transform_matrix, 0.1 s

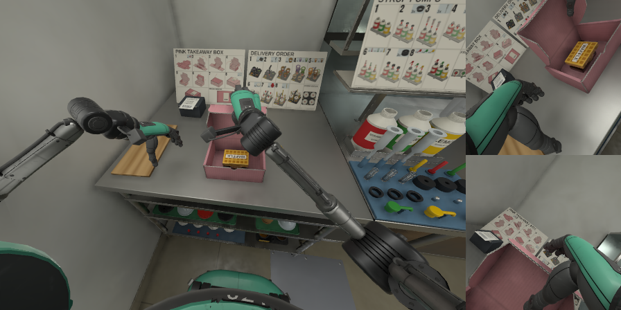R 557 56 232, 65 17 -74, 71 20 67, 96, tips 15 -12 123, 21 105 125, 4 106 125, -13 107 121, -28 104 102. L 444 267 142, 1 0 -100, -91 41 -1, 88, tips 15 5 124, 21 -98 125, 3 -98 125, -13 -99 122, -27 -98 106. Base. Head 7 42. Camera 124 10 507, 67 9 -74, 12 -99 -1
right matrix: -0.265 0.714 0.648 0.557 0.964 0.200 0.174 0.056 -0.005 0.670 -0.742 0.232; gripper: 0.096; thumb: 0.015 -0.012 0.123; index: 0.021 0.105 0.125; middle: 0.004 0.106 0.125; ring: -0.013 0.107 0.121; little: -0.028 0.104 0.102
left matrix: -0.411 -0.911 0.006 0.444 -0.912 0.411 -0.001 0.267 -0.001 -0.006 -1.000 0.142; gripper: 0.088; thumb: 0.015 0.005 0.124; index: 0.021 -0.098 0.125; middle: 0.003 -0.098 0.125; ring: -0.013 -0.099 0.122; little: -0.027 -0.098 0.106
base: 0.000 0.000 0.000
head: 0.120 0.733

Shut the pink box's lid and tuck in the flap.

right matrix: -0.264 0.712 0.651 0.583 0.964 0.198 0.175 0.056 -0.004 0.674 -0.739 0.204; index: 0.021 0.106 0.124; ring: -0.013 0.107 0.122; little: -0.028 0.103 0.103
left matrix: -0.411 -0.911 0.006 0.444 -0.911 0.411 -0.002 0.267 -0.001 -0.006 -1.000 0.142; middle: 0.004 -0.098 0.125; ring: -0.013 -0.098 0.122; little: -0.028 -0.099 0.105
